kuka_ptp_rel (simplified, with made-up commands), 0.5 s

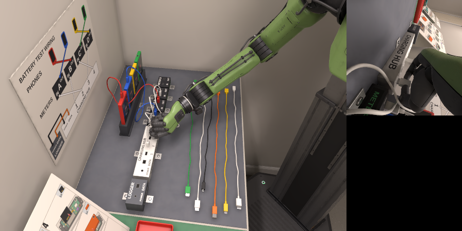R joints -16 31 90 -2 -44, 484 -390 50, 70 -60 -39, 65 76 1, 3, tips 15 35 106, 18 61 109, 7 45 63, -10 44 56. Torso joints 807. Base. Camera 788 216 824, -38 -57 -73, -83 56 0

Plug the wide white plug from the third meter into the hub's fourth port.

PTP_REL {A1 0.04, A2 -0.26, A3 -0.58, A4 0.55, A5 -0.25}
GRIP(0.0)
